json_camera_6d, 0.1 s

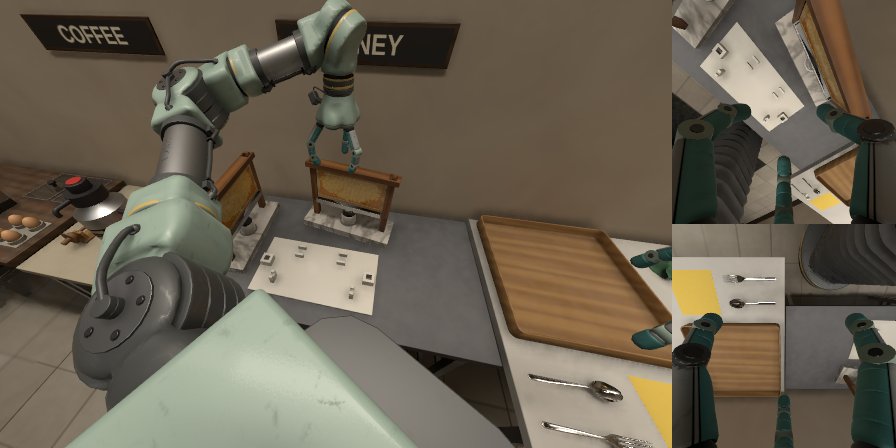R 436 113 274, 0 68 73, -75 -48 45, 142, tips 0 -82 147, 71 41 147, -71 41 147. L 5 -162 555, 0 67 74, 37 -69 62, 84, tips 0 50 147, 43 -25 147, -43 -25 147. Base. Head 41 47. Camera 676, 0 -68 -73
{"right": {"position": [0.436, 0.113, 0.274], "rotation": [-0.660, 0.551, -0.510, -0.751, -0.484, 0.450], "gripper": 0.142, "thumb": [0.000, -0.082, 0.147], "index": [0.071, 0.041, 0.147], "middle": [-0.071, 0.041, 0.147]}, "left": {"position": [0.005, -0.162, 0.555], "rotation": [-0.928, -0.277, 0.247, 0.372, -0.690, 0.621], "gripper": 0.084, "thumb": [0.000, 0.050, 0.147], "index": [0.043, -0.025, 0.147], "middle": [-0.043, -0.025, 0.147]}, "base": [0.000, 0.000, 0.000], "head": [0.722, 0.821]}

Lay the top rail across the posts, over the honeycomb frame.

{"done": true}
